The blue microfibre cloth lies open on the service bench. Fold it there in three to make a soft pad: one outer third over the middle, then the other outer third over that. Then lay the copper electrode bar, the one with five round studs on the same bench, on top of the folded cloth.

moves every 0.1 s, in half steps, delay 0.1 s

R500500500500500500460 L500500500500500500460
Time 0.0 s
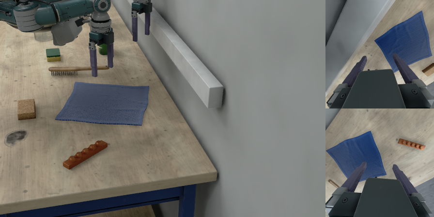C529 R455661598500600500450500413080e402608580 L485656672500600500450500413080e472613724

R494508501500502500460 L492510501498510500460
R484518504500506500460 L482528500492524501460e497504525
R476526505500510500500 L472542499488534501500e492506535
R475530507500510500460 L470544500486538504460e490514533
R474530505500510500461 L470544500488538503500
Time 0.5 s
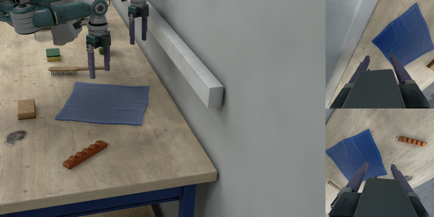C529 R451665598500600500446500416064e401610578 L481662672499600495436495423057e471613728

R474528505500510500500 L470542500488538503500
R474528505500512500500 L470544500488538501500
R475528507500510500500 L470544500486538502500
R475528507500510502500 L470544500488538501500
R475530507500510502500 L470544502488538503500
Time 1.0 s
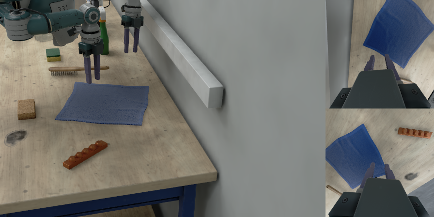C529 R445672600500600500439500421030e396614575 L473674672494599485415487449030e469619735

R476530505500510500500 L470542502488538503500
R474530505500510500500 L468542502486538502500
R474528505502510500500 L468542500488536501500
R475528507502510500500 L468544502488536501500
R474528505500510500500 L470544502488538503500
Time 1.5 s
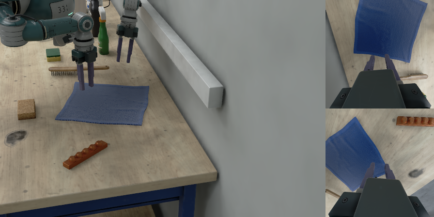C529 R438680601500600500431500427030e391618572 L464686672485596478403481485030e465625740

R477528507500510500500 L468544502488538501500
R476528505500510500500 L468542502488538501500
R474530505500510500500 L468542502488538501500
R474530505500510500500 L468538502488538503500
R476528505500510500500 L464534502488538501500
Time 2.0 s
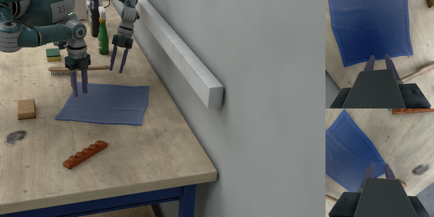C529 R432687603500600500426500433030e387621571 L457696673476594475403479516030e463628742

R477528507500510500500 L460528503486538502500
R475528507500512502500 L456522505486538502500
R474528505500510500500 L452514506488538503500
R474528505500510500500 L450508506488538501500
R475530507500510500500 L446502504488538501500
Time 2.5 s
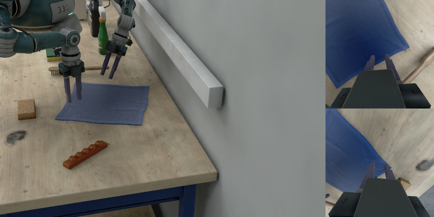C529 R425695604500600500419500441030e383626570 L445701674464590475417482552030e462632742

R475530507500510500500 L446500506488538501500
R474528505500510500500 L444500507488538503500
R472526505500510500500 L444500507488538503500
R474526505500510500500 L446500504488538503500
R475524507500510500500 L446500506488538503500
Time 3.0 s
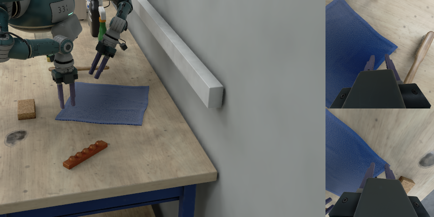C529 R419702606500600500414500448030e379629569 L431701675455587479439487578030e461635741

R476522505500510500500 L446504506488538503500
R479520507500508500500 L449508508488538501500
R482516504500506500500 L450514506488536501500
R484514504500506500500 L453518508488536501500
R484512502500506500500 L460520505488532501500
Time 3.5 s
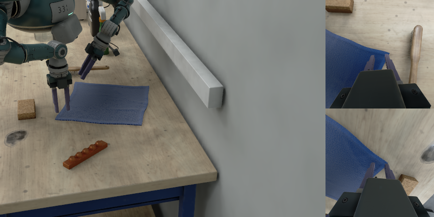C529 R414706607500600500411500454030e376632569 L419704677448584485465495594030e461638739

R484512504500504500500 L468520506490528503500
R490508503500504500500 L480514502494518503500
L492506501498508500500
L498502500
hold
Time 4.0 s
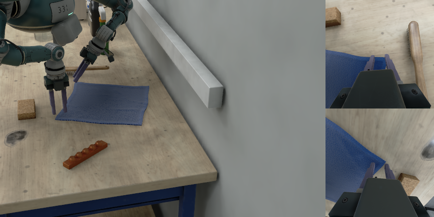C529 R412708608500600500410500457030e374633570 L414707678445583490482500598030e461642735

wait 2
R500504500 L500502500
R500508500 L500508500
R500512500 L498512500
R500512500 L498512500
R500512500 L498512500
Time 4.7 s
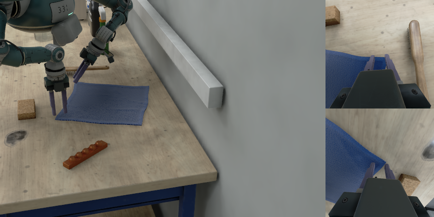C529 R412710607500600500410500457030e374633570 L413708678445583490482500598030e461643735

R500512500 L500512500
R502512500 L500512500
R500512500 L500512500
R500512500 L498512500
R500512500 L498512500
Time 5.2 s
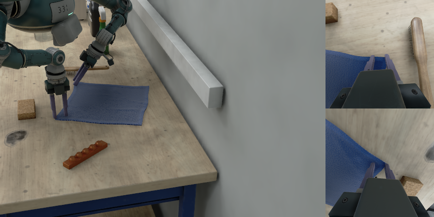C529 R412713607500600500410500457030e375635570 L413711678445583490482500598030e460644735

R500512500 L500512500
R500498500 L500498500
L500498500
hold
hold
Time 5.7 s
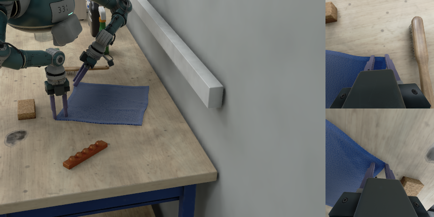C529 R412713608500600500410500457030e375635570 L413712678445583490482500598030e460645735

hold
hold
R500496498 L500496500
R500492498 L500492500
hold
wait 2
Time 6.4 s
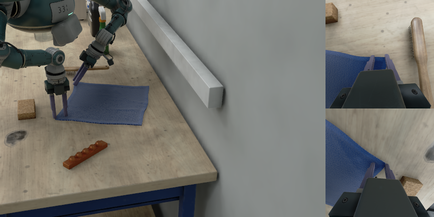C529 R412712607500600500410500457030e374635570 L413711677445583490482500598030e460644735

R500506502 L500508502
R500514502500500500470 L500516500500500500470
R505512505 L502514496
R511506505502500502500 L503506490
R513504507 L502506484
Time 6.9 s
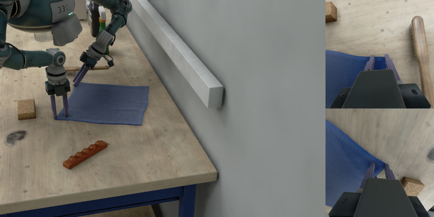C529 R412714608500600500410500457029e375635571 L413712677445583490482500598030e460645734

R515504506 L504506483
L503506490
hold
hold
hold
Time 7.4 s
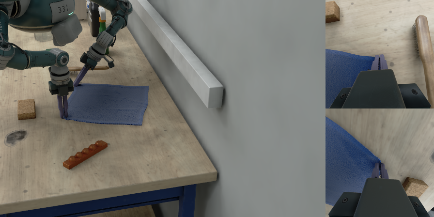C529 R415714609500600501410500457004e377636571 L414712675445583489482500598003e460645732

R506480499 L508482499503500494500
R518456498 L520458498503500488500
R536448496 L536450496502500484500
R546460497 L548460498504500485500
R556472493 L558472497504500485500
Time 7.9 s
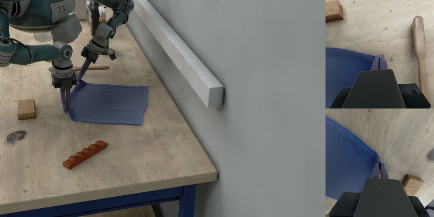C529 R420706608499600501410500457004e380633571 L419705674452587491482500598003e462642732

R564482492 L566482496502500486500
R568494492 L572496495502500486500
R568508494 L572510497504500485500
R562522493 L566524496504500483500
R556530493 L558532497502500484500
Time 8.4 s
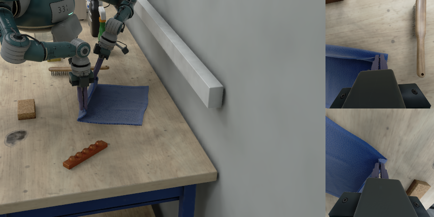C529 R436704607499600501410499457004e390632575 L436703673463593494482499598003e465637732

R548532494 L550532498502500484500
R544526495 L546528499502500484500
R538516496 L540518497504500483500
R532508496500500498526 L534510498502500486527
R520504498 L522504499503500490500
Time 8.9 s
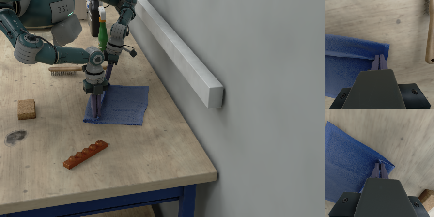C529 R447710605499600501410499457004e399635581 L448710673476597496482500598003e466638729

hold
R502500500
hold
hold
hold
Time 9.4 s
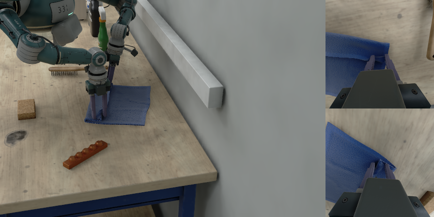C529 R449710605500600501410500457030e400635583 L450710673479598497481499598030e466638729

hold
R522502499 L524502497
R546500497 L546500497
R562492497 L562492495
R558484495498498500500 L558484495498498500500
R542482495496492496500 L542482495496484500500
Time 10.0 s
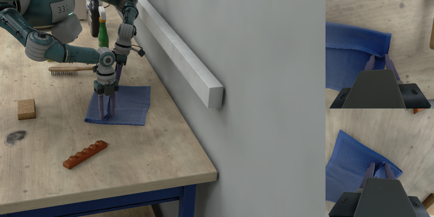C529 R457710605499600501410500457030e405635588 L459709672479598497481499598030e467637728

R528484497495488495500 L526484499496470500500
R516488498495486493500 L516486498496462500500
R518486498493484493500 L516488498496458500500
R516486498493484493500 L514488498496458502500
R516488498493484493500 L516488498496460502500
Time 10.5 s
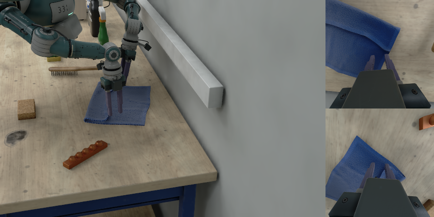C529 R464706604504600496415502447030e409633591 L465705671481597487455503589030e466634732

R518492498495484493500 L518490498496460502500
R520492498495484495500 L518492498494460501500e496488519
R518492498495484495500 L518494500494460501500
R518492500493484493500 L520492500496460500500
R518494498493486493500 L520494500496460502500
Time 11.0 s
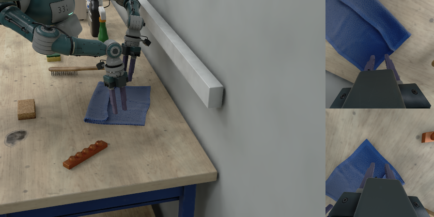C529 R469703603512599492425504434030e410631592 L470703671486596477424505565030e465632737

R520496500493486493500 L520494498494460503500
R520496500495484495500 L520496500494460503500
R520496500495484495500 L520496498496460500500
R520498498495484493500 L522498499496460500500
R518500498493484493500 L520500500496460500500
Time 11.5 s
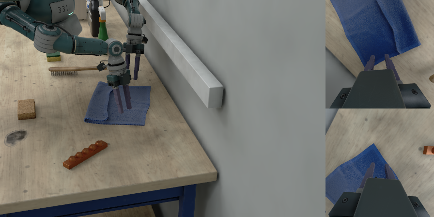C529 R473702603517598490433504426030e412630593 L475702671494595470408506538030e463631740

R518502498493484493500 L520502502496460502500
R520502500493484493500 L522502499494460503500
R520504500495484493500 L522502499494460501500
R520504500495484495500 L522504501496460500500
R520504498495486495500 L520506502496460500500
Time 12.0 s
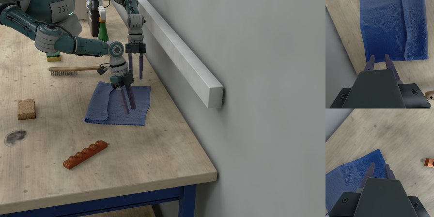C529 R478703603525596488445504417030e412631594 L480702671504594465400505503030e462632743

R520504500493486493500 L522506501496460500500
R518508500493484493500 L520506502494460503500
R518510500493484493500 L520506502494458503500
R516510498495486495500 L520508502496458500500
R516510500495486495500 L520510502496460500500
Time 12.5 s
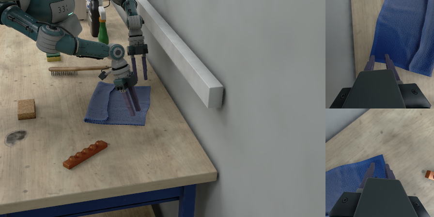C529 R483705603532594486457502410030e413632596 L485704671515592465405503468030e461633744

R514508500495486495500 L520512500496460502500
R512508501495488495500 L518512502494460503500
R510506499497492494500 L516510502496464500500
R510506499498494496500 L512508503496472500500
R506504499498496498500 L508504501498484500500
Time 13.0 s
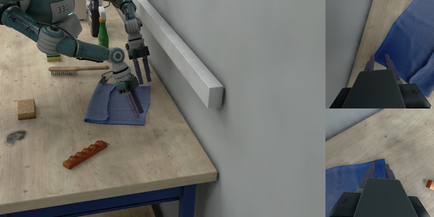C529 R486707603538592487466500406030e413633597 L490706672525591468421500438030e460636742

hold
hold
hold
R508512501 L506514501
R514526502 L510528501
R515534504 L510534503
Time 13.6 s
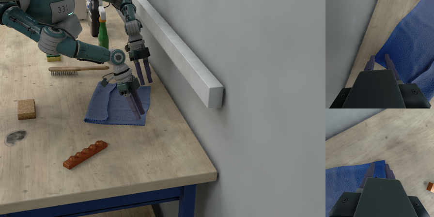C529 R488709603538592486467500406030e414634598 L491709672526591469424500435030e460637742

R508528503500500500470 L504528500500500500470
R505516505 L498516496
R505506509 L491506493e503500494
R504506514 L487506489
R502504516 L487506491
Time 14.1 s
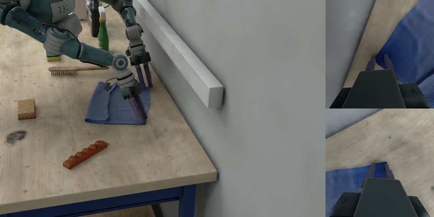C529 R490713604538591486467500406022e416637606 L492713671527591469424500435020e460639740

R499504510 L489504495
hold
hold
hold
R486478500 L486478502507500507500
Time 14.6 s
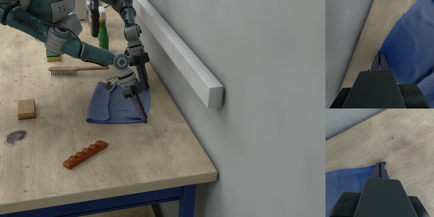C529 R491713606538591486467500406003e417637608 L491713670527591469424500435004e460640739

R474452501 L474452503514500512500
R458440499 L460442503518500516500
R444450503 L448452506520500516500
R428464503 L432466506520500516500
R420476503 L425480509518500516500
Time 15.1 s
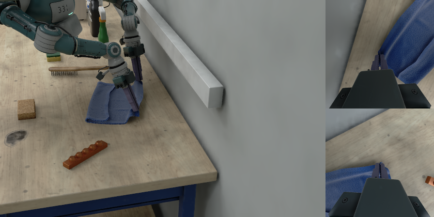C529 R480701607538591486467500406003e410630590 L480701671516597482424500435004e464636736

R414490502 L419494512518500518500
R414506502 L415510514518500518500
R420522501 L417526516520500516500
R428534503 L423536517520500516500
R436536502 L432536518520500516500
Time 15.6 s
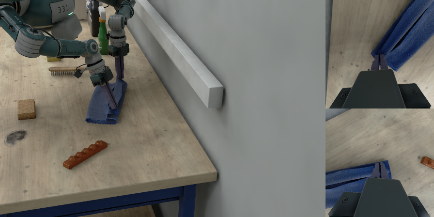C529 R460704608538591487467500406003e399630580 L459705674502600498424500435004e464641731

R445530498 L440530519520498518500
R451520496 L448520518520498516500e501514474
R457512495498500500527 L455510515520500516526
R471506493 L471504511513500511500
hold
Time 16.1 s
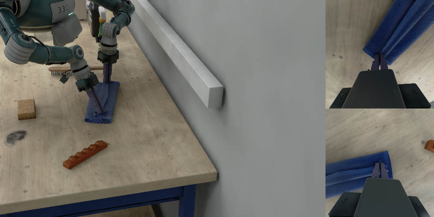C529 R449708609538592488468501405003e393633577 L447709676490599511424499435004e464644725

L497502508504500502500
hold
hold
hold
hold
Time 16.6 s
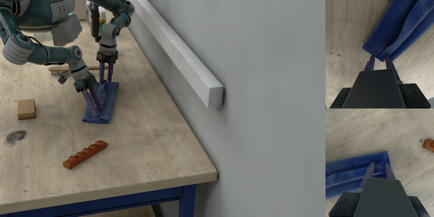C529 R448708608538592487467500405030e392633576 L446709677489599513424500435030e464645724

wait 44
R476502503 L478500501
R452500504 L454500503
R438494503 L438494503
R444484501500502500540 L446484500
R468476486500516500500 L478474484496500496500
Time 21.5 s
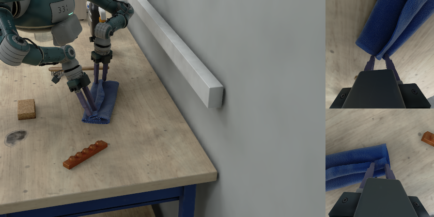C529 R441708609538591487467500405030e388634574 L439708678489599513424500435030e462647723

R490474469500530500500 L510468467489500493500
R505474457500538500500 L531466454487500489500
R507476455500538500500 L534468450486500488500
R507478455500538500500 L534470448486500488500
R507478455500538500500 L534472450487500489500
